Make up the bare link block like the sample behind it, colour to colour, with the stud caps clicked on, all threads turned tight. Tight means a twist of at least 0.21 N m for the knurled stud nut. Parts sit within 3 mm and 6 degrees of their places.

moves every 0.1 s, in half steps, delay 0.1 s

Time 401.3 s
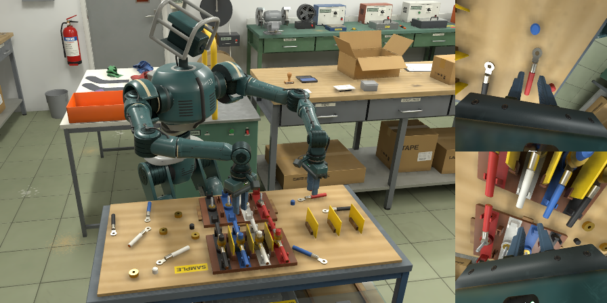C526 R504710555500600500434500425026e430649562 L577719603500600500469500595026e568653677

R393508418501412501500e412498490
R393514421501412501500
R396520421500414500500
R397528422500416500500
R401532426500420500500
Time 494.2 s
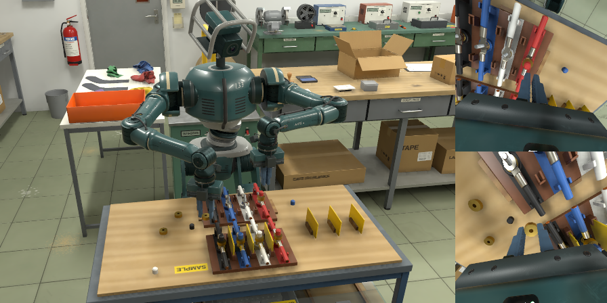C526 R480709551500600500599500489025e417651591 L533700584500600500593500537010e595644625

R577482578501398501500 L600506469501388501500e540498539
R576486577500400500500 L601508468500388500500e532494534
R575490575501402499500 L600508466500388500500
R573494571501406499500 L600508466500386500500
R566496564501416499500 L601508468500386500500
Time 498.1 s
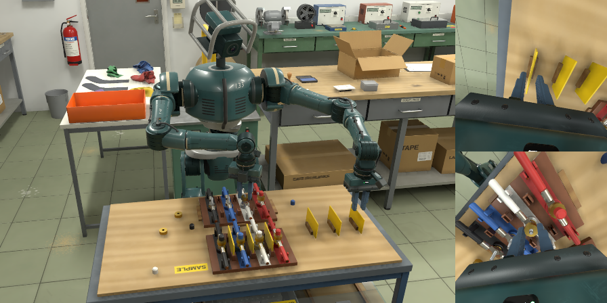C526 R512713583500600500592500461025e437656590 L608710560500600500401500483021e605649635

R500500503500620500500
R500500503501620501500
R500500503501620501500 L500500500
R500500503500620500500
R500500503500620500500
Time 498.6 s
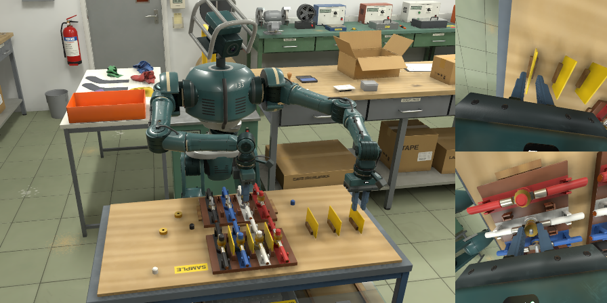C526 R512713583500600500505500400025e437658591 L608710560500600500401500483021e605649635

R500500503500620500500
R500502503500620500500
R500502503500620500500
R500502503501620501500
R500502503503618500500
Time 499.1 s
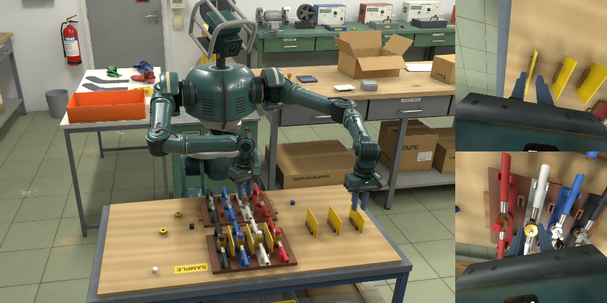C526 R512713583500600499412500453025e437662591 L608710560500600500401500483021e605649635

R500502503501620499500
R500502503500620500500
R500502503500620500500e506526508
R500502503500618500500
R500502503500618500500
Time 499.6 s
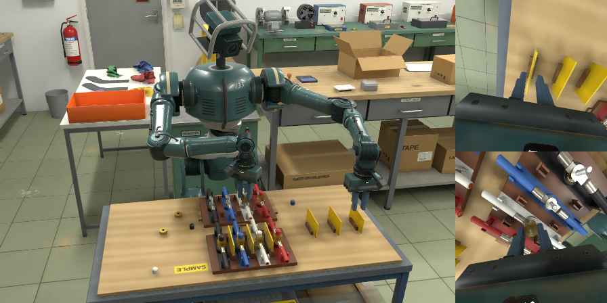C526 R512713583500600499419501559025e437667593 L608710560500600500401500483021e605649635

R500502503500612500500
R501500501500570500500
R501500501501526499500
hold
hold
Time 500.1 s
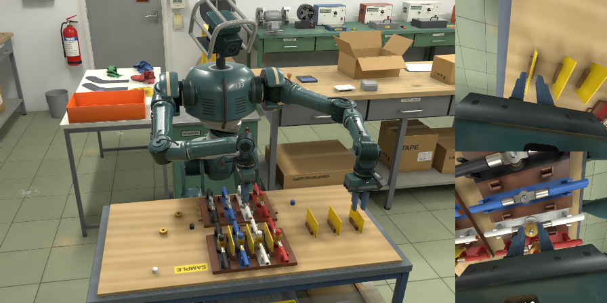C526 R511713583500600499482501598025e438671594 L608710560500600500401500483021e605649635

R501502501500500500510
R501502501500500500508
R500500500
hold
R499500499500472500500
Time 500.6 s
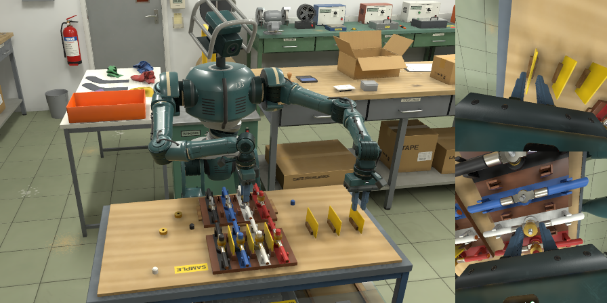C526 R512713583500600499482501598033e438671594 L608710560500600500401500483021e605649635

R500500500500426500500
R500500500500392500500
R500500500500382500500
R499500499500380500500
R500500500500380500500
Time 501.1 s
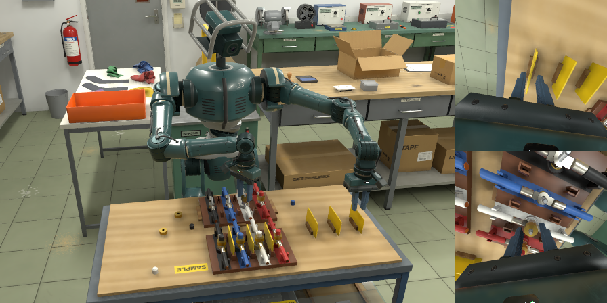C526 R512713583500600500423501564033e437667593 L608710560500600500401500483021e605649635

R500500500500380500500
R500498500500380500500
R500500500500382500500
R500500500500380500500
R500500500500378500500
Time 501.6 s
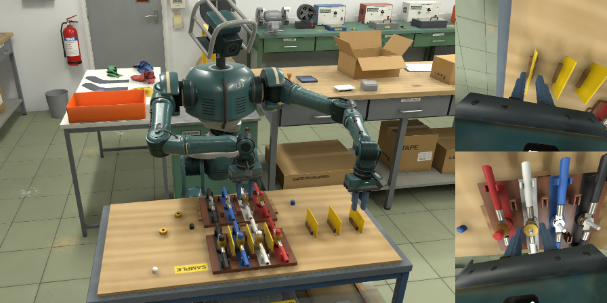C526 R512713583500600500409500459033e437662591 L608710560500600500401500483021e605649635

R500500500500380500500
R500500500501380499500
R500500500501380499500
R500500500500380500500
R500500500500380500500
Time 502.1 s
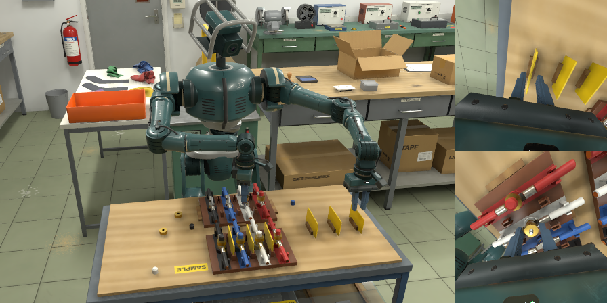C526 R512713583500600501498501400033e437658591 L608710560500600500401500483021e605649635

R500500500500380500500
R500500500500380500500
R500500500500380500500
R500500500500380500500
R500500500500380500500
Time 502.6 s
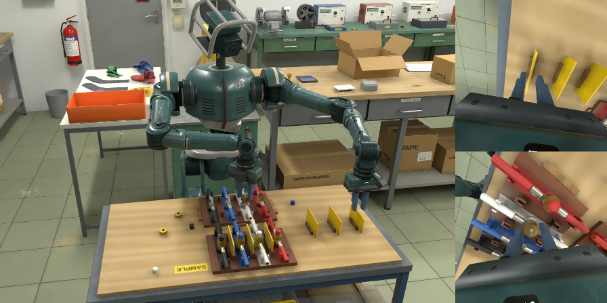C526 R512713583500600500589500455033e437655590 L608710560500600500401500483021e605649635

R500498500501380499500
R500500500501380499500
R500500500500382500500
R500500500500408500483
R500500500500454500500
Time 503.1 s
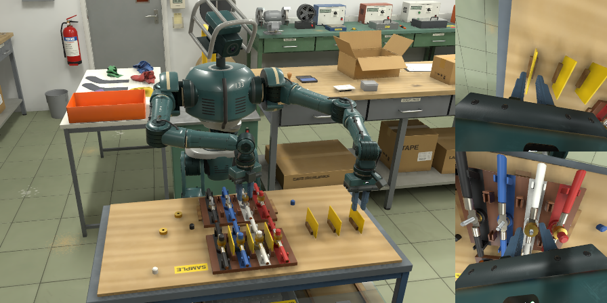C526 R512713583500600500579500561033e437653590 L608710560500600500401500483021e605649635

hold
hold
R500500500500526500500
R500500500500570500500
R500500500500600500500
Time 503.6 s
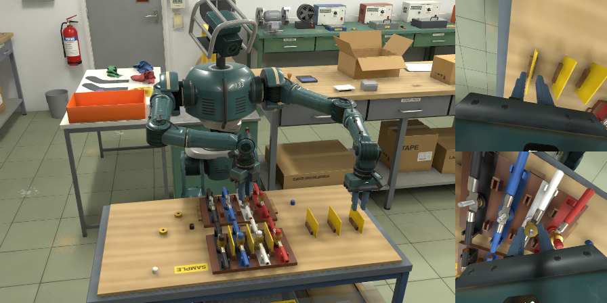C526 R512713583500600500571500571025e437652590 L608710560500600500401500483021e605649635

R500500500500612500500
R500500500500612500500e501514501
R500500500500612500500
R500500500500614500500
R500500500501612501500
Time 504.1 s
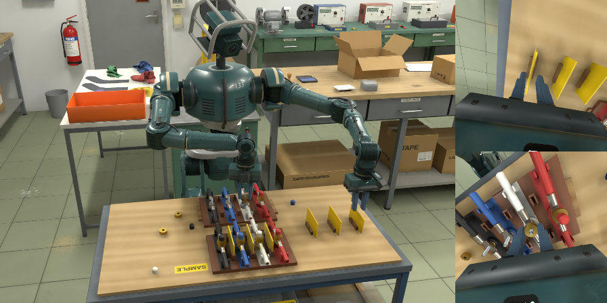C526 R512713583500600500595500469025e437656590 L608710560500600500401500483021e605649635

R499500499501612501500
R499500499500612500500
R497500500499612501500
R499500501500614503500
R499500501501612501500
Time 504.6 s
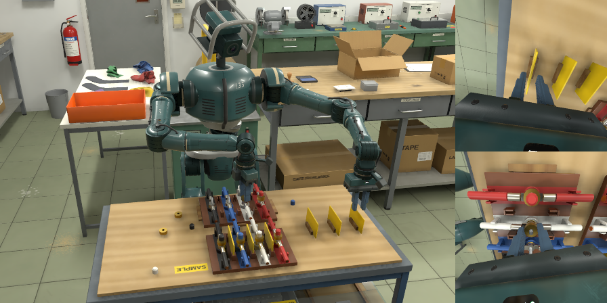C526 R512713583501600500530500405025e437657590 L608710560500600500401500483021e605649635

R499500501500612500500
R499500501500612500500
R499500501501612501500
R499500501501612501500e503522506
R499500501500612500500
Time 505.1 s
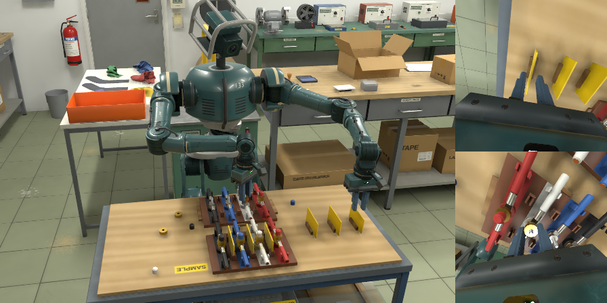C526 R512713583501600500432500426025e437660591 L608710560500600500401500483021e605649635

R499500501500612500500 L500500500
R499500501501612501500
R500500503501612501500
R500500503500612500500
R500500503500612500500
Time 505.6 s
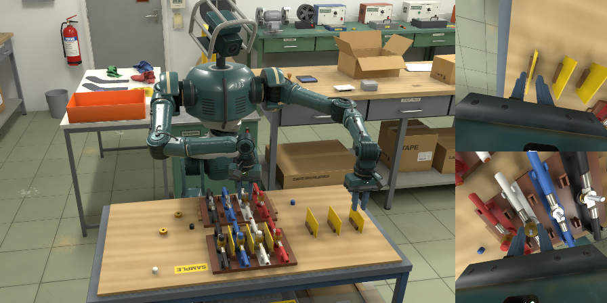C526 R512713583500600500403500523025e437666592 L608710560500600500401500483021e605649635

R500500503500612500500
R500500503500612500500
R501500501500612500500
R501500501500586500500
R501500501501542499500
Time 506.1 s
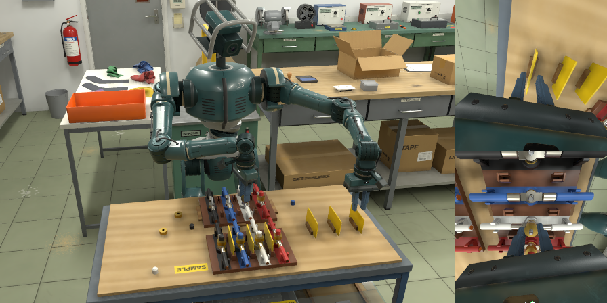C526 R511714583500600499472501596025e438670594 L608710560500600500401500483021e605649635

hold
hold
R501500501500500500510
R501500501500500500508
R500500500
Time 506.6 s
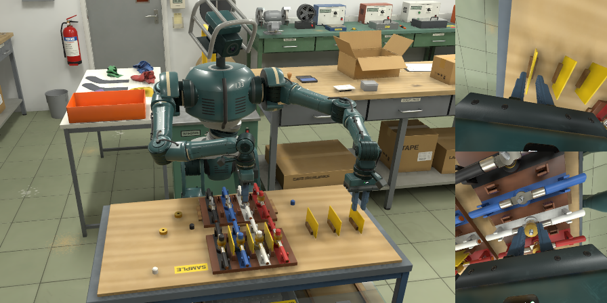C526 R512714583500600499490501600029e438671594 L608710560500600500401500483021e605649635

hold
R499500499500492500500
R500500500500450500500
R500500500500404500500
R500500500500384500500
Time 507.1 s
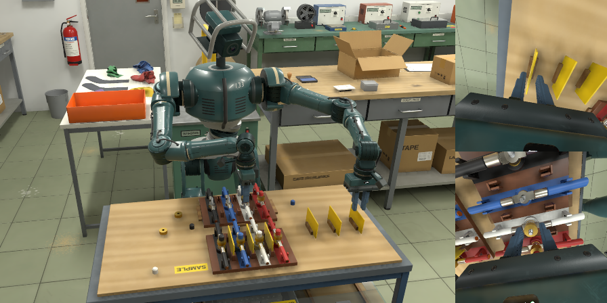C526 R512714583500600499465501594033e438669594 L608710560500600500401500483021e605649635

R500500500500380500500
R500500500500380500500
R500498500500380500500
R500500500500380500500
R500500500500380500500
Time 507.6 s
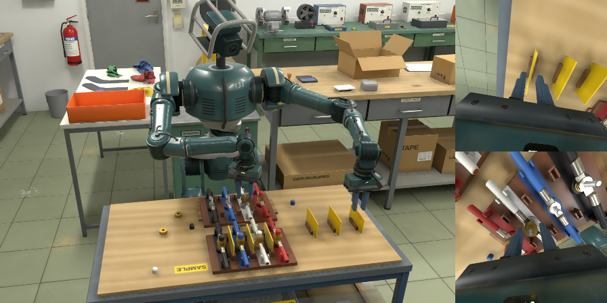C526 R512713583500600500400500510033e437664592 L608710560500600500401500483021e605649635

R500500500500380500500
R500500500500380500500
R500500500500380500500
R500500500500380500500
R500498500501380499500
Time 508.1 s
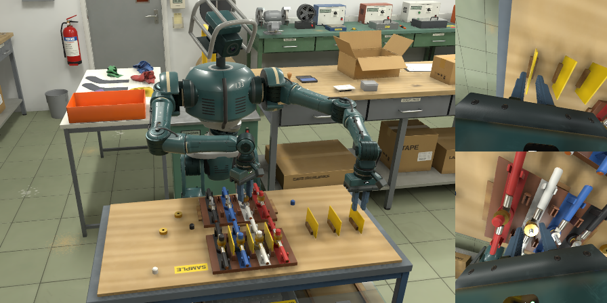C526 R512714583500600500439500421033e437660591 L608710560500600500401500483021e605649635

R500500500500380500500
R499500499500380500500
R500500500500380500500
R500500500500382500500
R500498500500380500500
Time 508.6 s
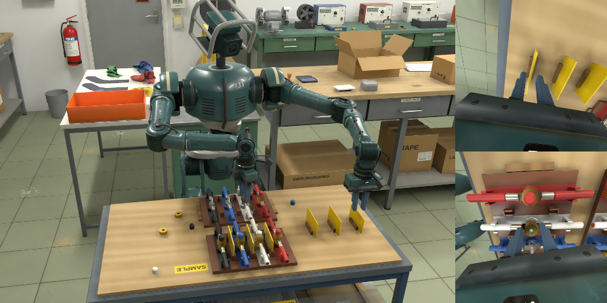C526 R511714583500600500545500411033e437657590 L608710560500600500401500483021e605649635

R500498500500380500500
R500500500500380500500
R500500500500380500500
R500500500500380500500
R500500500500382500500
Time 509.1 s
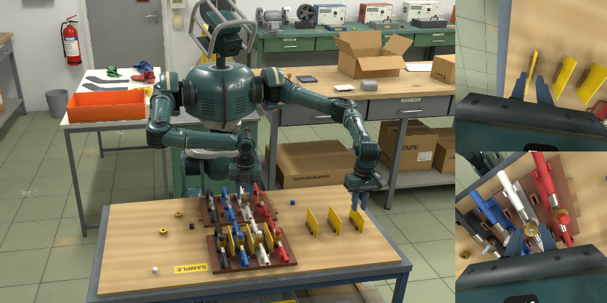C526 R512713583500600500600500503033e437654590 L608710560500600500401500483021e605649635

R500500500500388500484
R500500500500430500500
R500500500500474500500
hold
R500500500500508500500
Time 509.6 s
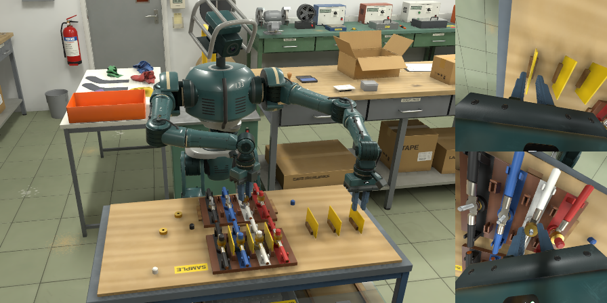C526 R512713583500600500571500571026e437652590 L608710560500600500401500483021e605649635

R500500500500550500500
R500500500501596501500
R500500500501616501500e500518503
R500500500500618500500
R500500500500620500500
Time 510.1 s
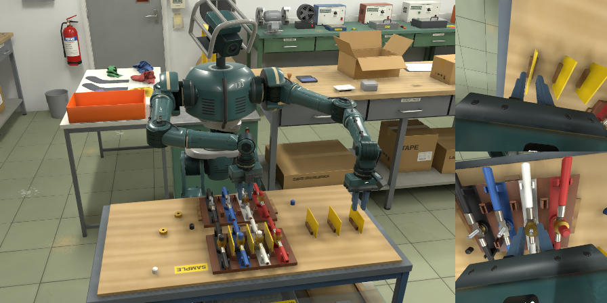C526 R512713583500600500600500509025e437655590 L608710560500600500401500483021e605649635

R500500500500620500500
R499500499499620501500
R499500499499620501500
R499500499500620500500
R497500500500620500500
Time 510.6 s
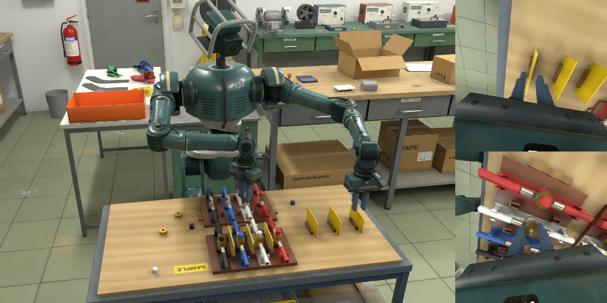C526 R512713583500600500560500420025e437657590 L608710560500600500401500483021e605649635

R499500501500620500500
R499500501501620501500
R499500501501620501500
R499500501501620501500
R499500501500620500500
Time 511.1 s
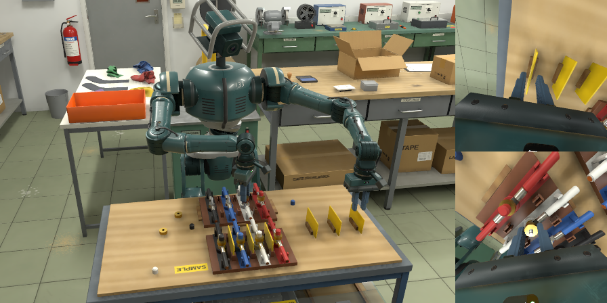C526 R512713583501600500454500411025e437660591 L608710560500600500401500483021e605649635

R499500501500620500500
R499500501501620501500
R499500501501620501500
R500500503500620500500
R500500503500620500500
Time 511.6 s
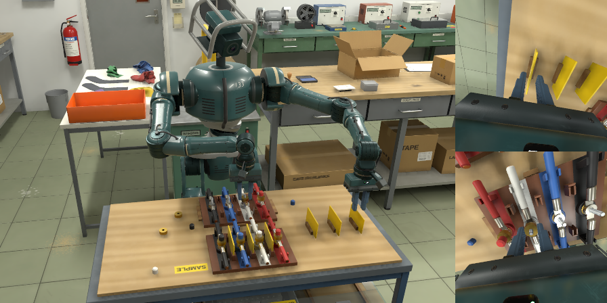C526 R512714583501600500400501503025e437664592 L608710560500600500401500483021e605649635

R500500503501620501500
R500500503501618501500
R501500501500620500500
R501500501500612500500
R501500501500570500500
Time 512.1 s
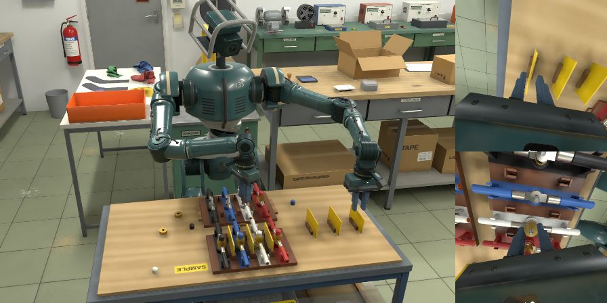C526 R511714583500600499459501591025e438669594 L608710560500600500401500483021e605649635

R501500501500524500500
hold
hold
R501500501500500500510
R501500501500500500508
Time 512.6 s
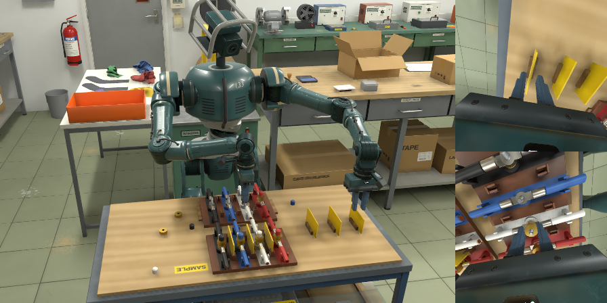C526 R511714583500600499490501599025e438671594 L608710560500600500401500483021e605649635

hold
hold
R499500499500492500500
R499500499500450500500
R500500500501404499500
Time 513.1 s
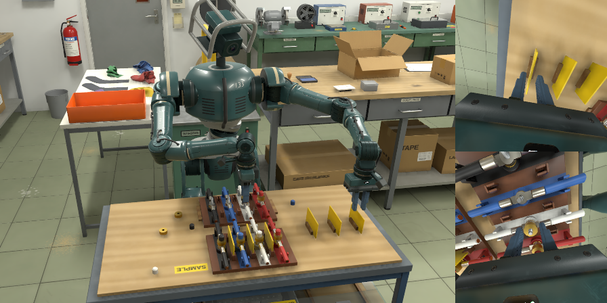C526 R512714583500600499487500599033e438671594 L608710560500600500401500483021e605649635

R500500500501384499500
R499498499500382500500
R500500500500380500500
R500500500500380500500
R500500500500380500500
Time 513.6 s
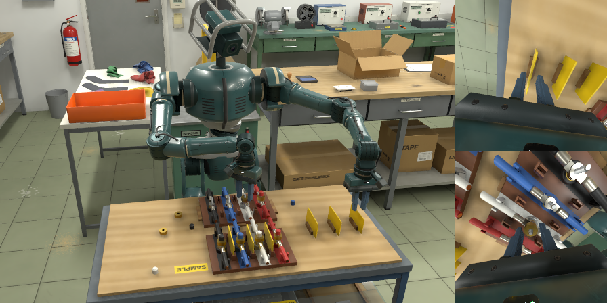C526 R512714583500600500405500531033e437664592 L608710560500600500401500483021e605649635

R500498500500380500500
R500500500501380499500
R500500500501380499500
R500500500499380499500
R500500500499380499500
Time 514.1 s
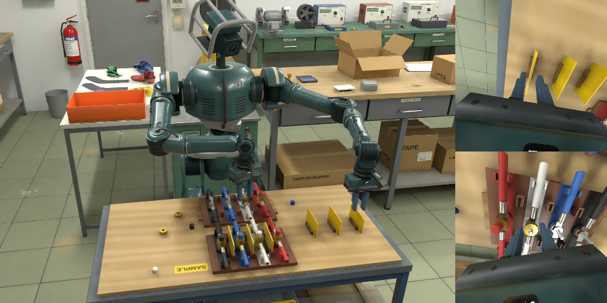C526 R512714583500600501423501436033e437661591 L608710560500600500401500483021e605649635

R500500500500380500500
R500500500500380500500
R500498500500380500500
R500500500500380500500
R500500500500380500500
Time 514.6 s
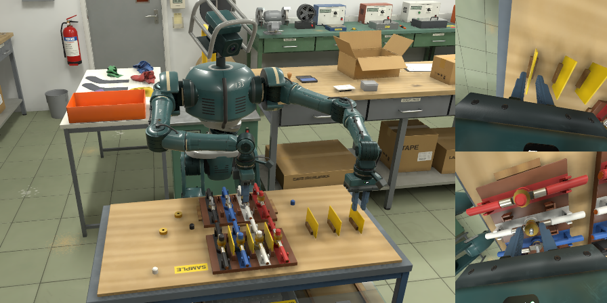C526 R511713583500600500524500403033e437657590 L608710560500600500401500483021e605649635

R500498500500382500500
R500500500500380500500
R500500500500380500500
R500500500500380500500e500500500
R500500500501378501500
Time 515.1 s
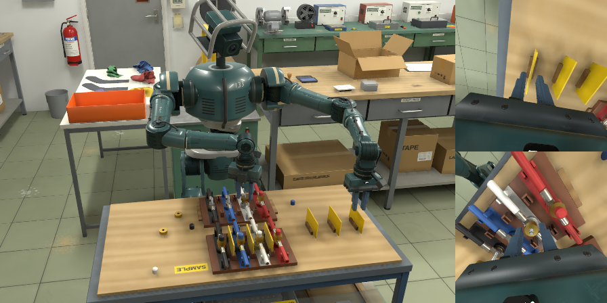C526 R512713583500600500598500479033e437654590 L608710560500600500401500483021e605649635

R500500500501380501500
R501498499500390500484
R500500500500430500500
R500500500500474500500
hold
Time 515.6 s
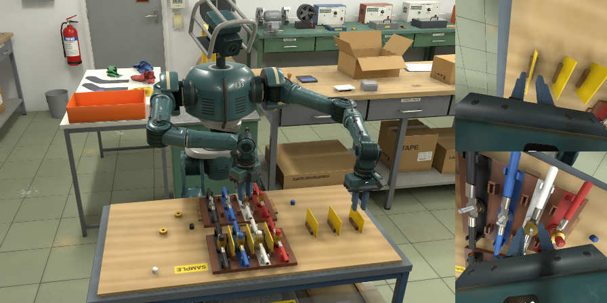C526 R512713583500600500572500569027e437653590 L608710560500600500401500483021e605649635

R500500500500508500500
R500500500500550500500
R500500500500596500500
R500500500500616500500
R500500500500620500500
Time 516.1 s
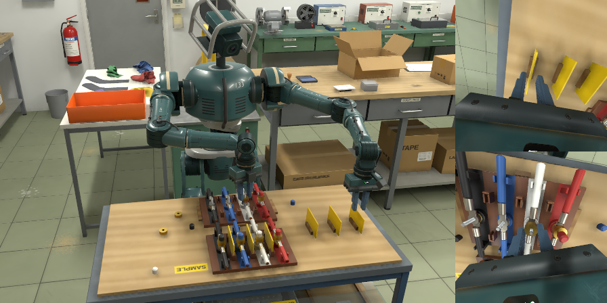C526 R512713583500600500595500531025e437654590 L608710560500600500401500483021e605649635

R500500500500620500500
R500500500500620500500
R500500500500620500500
R500500500500620500500
R500500500500620500500
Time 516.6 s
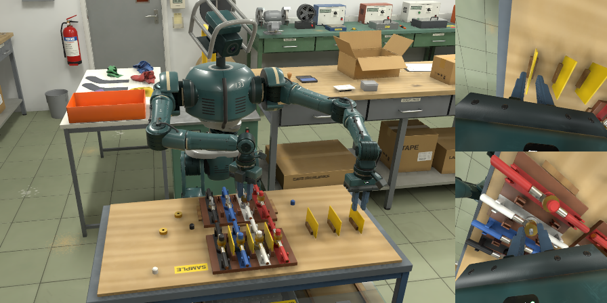C526 R512713583500600500576500436025e437656590 L608710560500600500401500483021e605649635

R499500501500620500500
R499500501500620500500
R499500501501620501500
R499500501501620501500
R499500501501620501500
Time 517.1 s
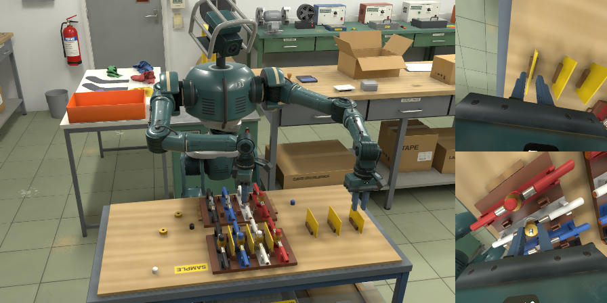C526 R512713583501600500465501406025e437659591 L608710560500600500401500483021e605649635

R499500501500620500500
R499500501500620500500
R499500501501620501500
R499500501501620501500
R499500501501620501500
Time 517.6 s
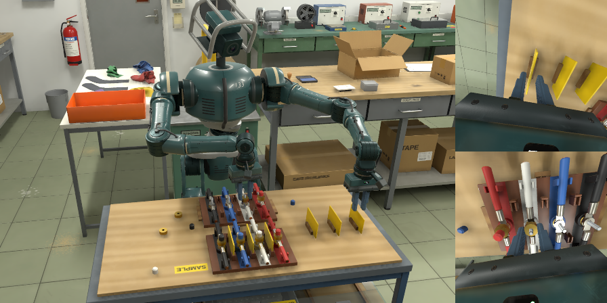C526 R512713583501600500402501481025e437662591 L608710560500600500401500483021e605649635

R499500501501620501500e504524507
R500500500500620500500
R500500500500620500500
R500500500501620501500
R500500500501612501500
